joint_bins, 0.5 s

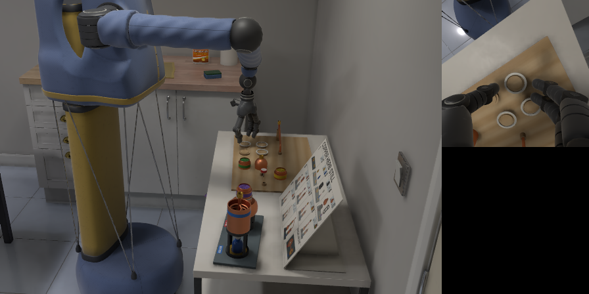R joints 94 2 -116 108 -64 -5 126, 556 157 60, 0 0 -100, 36 93 0, 63, tips 0 -43 176, 15 42 178, -15 42 178. Torso joints 782. Base. Camera 1086 -1845 994, -28 86 -43, 95 32 2

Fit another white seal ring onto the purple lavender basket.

121 127 124 123 130 122 124 106 128 128 128 128 128 128 128 128 128 128 128 128 128
